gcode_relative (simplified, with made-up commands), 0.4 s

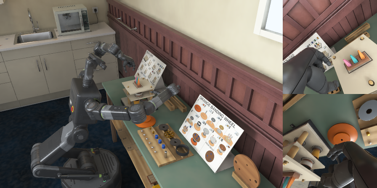R 514 -205 202, -43 90 -9, -7 -13 -99, 52, tips 15 13 124, 24 80 125, 6 81 125, -10 41 66, -22 39 59. L 451 75 308, 3 0 -100, -100 -1 -3, 28, tips 15 -17 124, 15 -77 126, 7 -43 74, -10 -40 66, -22 -39 60. Base. Camera -83 -1590 1120, 30 81 -51, 93 -37 -4

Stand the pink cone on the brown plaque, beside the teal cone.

T1 G91 G1 X-0.1 Y0.4 Z0.1 A0.0 B0.0 C0.0 S52.2
T2 G91 G1 X-55.7 Y60.5 Z4.0 A0.0 B0.0 C0.0 S33.2
